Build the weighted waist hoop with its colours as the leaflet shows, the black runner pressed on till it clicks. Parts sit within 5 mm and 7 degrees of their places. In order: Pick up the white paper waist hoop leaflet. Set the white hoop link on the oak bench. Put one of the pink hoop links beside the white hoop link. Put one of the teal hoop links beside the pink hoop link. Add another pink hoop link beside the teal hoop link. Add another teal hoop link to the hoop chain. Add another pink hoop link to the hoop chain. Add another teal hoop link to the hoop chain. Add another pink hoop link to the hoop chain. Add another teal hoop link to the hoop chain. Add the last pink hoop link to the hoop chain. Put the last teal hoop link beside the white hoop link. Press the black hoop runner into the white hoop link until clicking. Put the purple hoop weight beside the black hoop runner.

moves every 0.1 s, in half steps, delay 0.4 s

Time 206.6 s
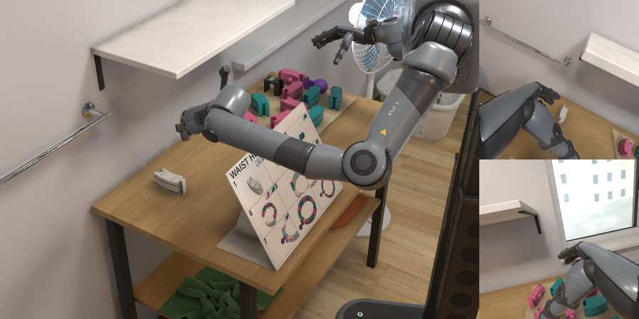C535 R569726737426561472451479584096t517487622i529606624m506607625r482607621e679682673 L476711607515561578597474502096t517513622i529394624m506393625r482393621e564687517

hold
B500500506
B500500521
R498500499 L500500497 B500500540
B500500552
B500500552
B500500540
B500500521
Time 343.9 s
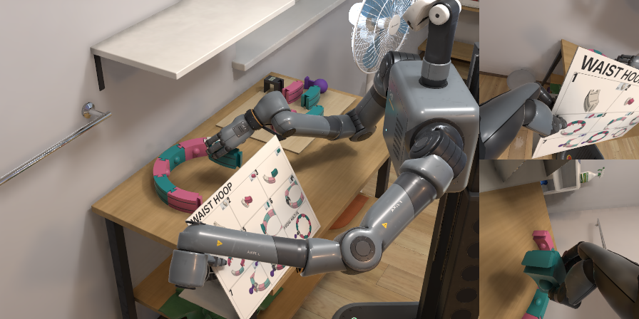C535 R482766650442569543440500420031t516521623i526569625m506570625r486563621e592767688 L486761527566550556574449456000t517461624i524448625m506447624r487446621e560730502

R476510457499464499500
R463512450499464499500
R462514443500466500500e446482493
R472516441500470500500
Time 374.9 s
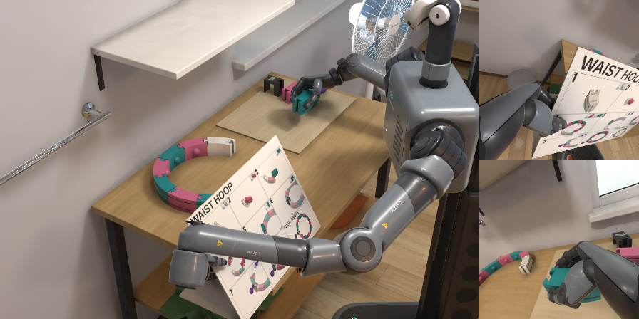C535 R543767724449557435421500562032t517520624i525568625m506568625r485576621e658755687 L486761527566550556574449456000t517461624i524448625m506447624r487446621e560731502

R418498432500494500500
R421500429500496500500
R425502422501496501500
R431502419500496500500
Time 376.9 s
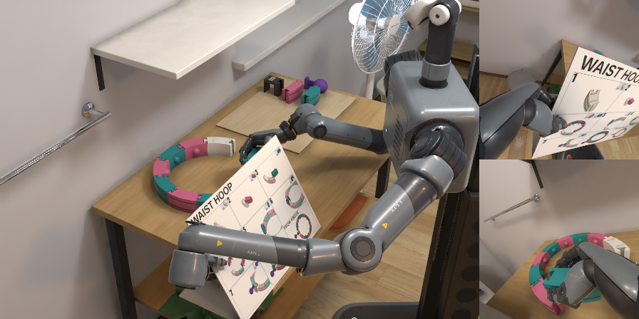C535 R507774643460557428412500548032t517519624i525568625m506567625r485575621e634773671 L486761527566550556574449456000t517461624i524448625m506447624r487446621e560731502

Rt506535488m500486494r499500500
hold
hold
R500500500
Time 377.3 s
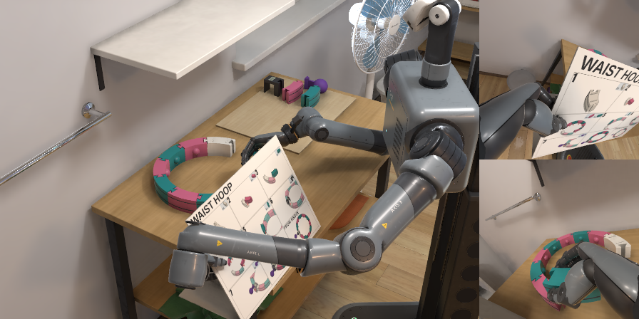C535 R507775642461557428412500547032t517519624i525568625m506567625r485575621e635773671 L486761527566550556574449456000t517461624i524448625m506447624r487446621e560731502

R500502500503498500500 Lt507468484i498520491r500504498
R500502500504496499500t504534489i498479493r499500500
R499502499504496499500
R500504500503498500500
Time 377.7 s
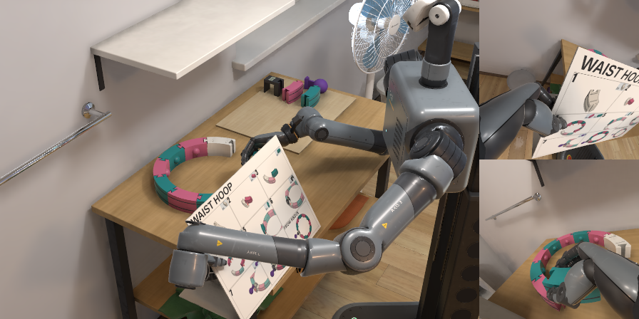C535 R507775642461557428412500547031t518520624i525569625m506567625r485575621e635773671 L486761527566550556574449456000t517461624i524448625m506447624r487446621e560731502

R501508499
R501510499
R500510500
R501510501
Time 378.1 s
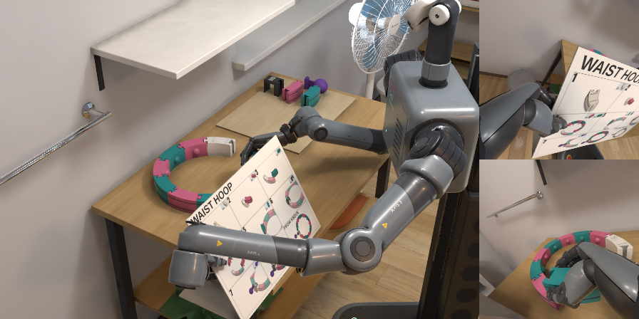C535 R507775642463559428411499545031t518520624i525568625m506567625r485575621e634773673 L486761527566550556574449456000t517461624i524448625m506447624r487446621e560731502

R501510501
R500510500
R500510500t503534489m500485494r499500500
R500510500
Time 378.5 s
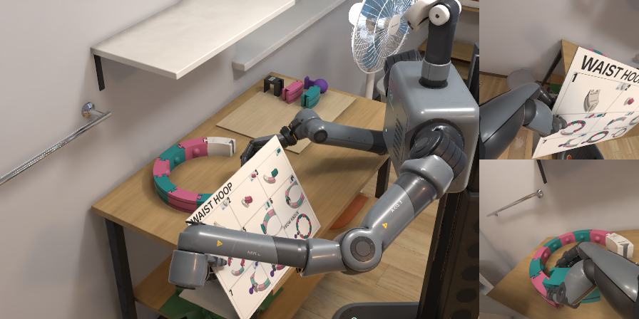C535 R507778642463559429411499545031t518520624i525568625m506567625r485575621e634773673 L486761527566550556574449456000t517461624i524448625m506447624r487446621e560731502

R500510500
R501510501t503534489i499480493r499500500
R501510501r499500500
R500510500r499500500
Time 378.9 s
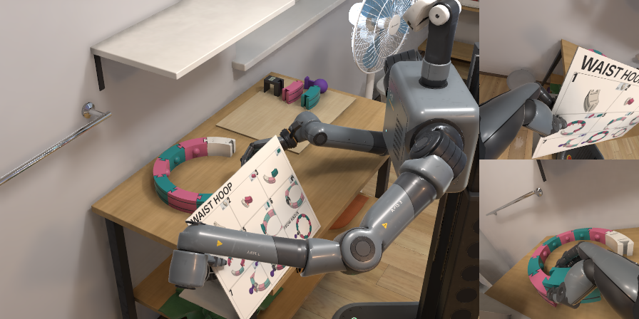C535 R507780642463559429411499545031t518520624i525568625m506567625r485575621e635773672 L486761527566550556574450456000t517461624i524448625m506447624r487446621e560731502

R500510500r499500500
R500510500r499500500
R500510500r499500500
R501510501r499500500
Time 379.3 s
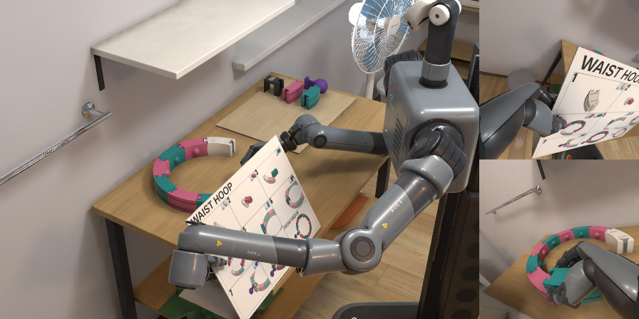C535 R507782642463559428411499545031t517520624i525568625m506567625r485575621e635773672 L486761527566550556574450456000t517461624i524448625m506447624r487446621e560731502

R501510501r499500500
R500510500r499500500
R500510500m500485493r499500500
R500510500r499500500
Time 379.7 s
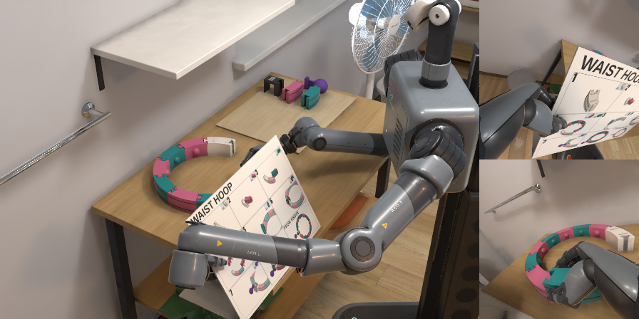C535 R507785642463559428411499545031t517520624i525568625m506567625r485575621e636772672 L486761527566550556574450456000t517461624i524448625m506447624r487446621e560731502

R501510501r498500500 Lr499503499
R501510501r498500500
R500510500r498500500
R500510500r498500500
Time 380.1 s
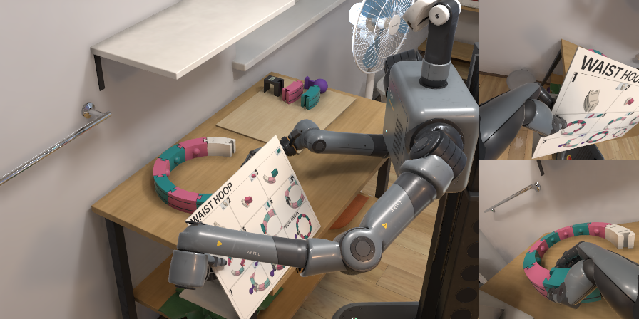C535 R507787642463559429411499545031t517520624i525568625m506567625r485575621e636772672 L486761527566550556574450456000t517461624i524448625m506447624r487446621e560731502

R500510500r498500500
R500508500r498500500
Rr498500500
R501504501501500499500i499481494r498500500
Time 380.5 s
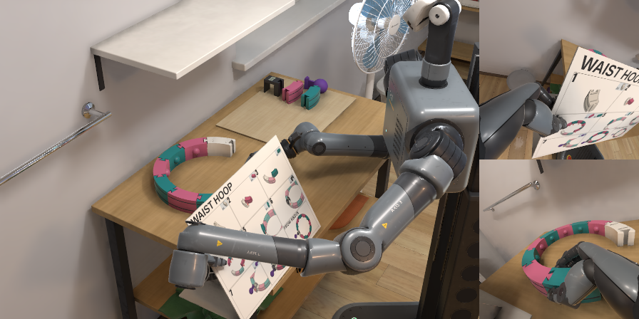C535 R507790642463559428411499545031t517520624i525568625m506567625r485575621e636772672 L486761527566550556574449456000t517461624i524448625m506447624r487446621e560731502

Rr498500500
Rr498500500
R500500500500500500500r498500500
Rr498500500
Rr498500500
